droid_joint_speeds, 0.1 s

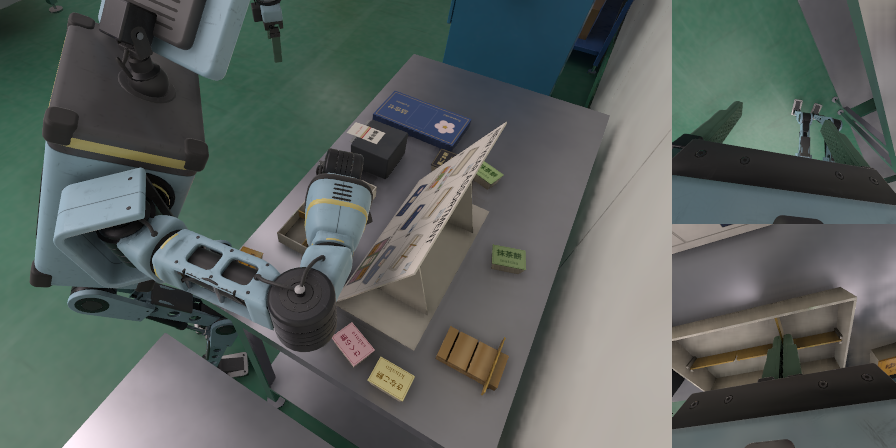R joints 126 47 -96 118 -78 81 -65, 424 -167 887, -13 14 -98, -72 -69 0, 2. L joints 146 69 -89 118 110 -108 52, 404 343 1048, 0 1 -100, -1 -100 -1, 110. Torso joints 358. Base. Camera 300 -752 1677, 15 58 -80, 97 -25 0

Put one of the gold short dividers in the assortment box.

[-0.05, 0.00, -0.02, 0.00, -0.06, -0.04, 0.00, 1.00, 0.00, 0.00, 0.00, 0.00, 0.00, 0.00, 0.00, 0.00, 0.000, 0.000, 0.000, 0.00]
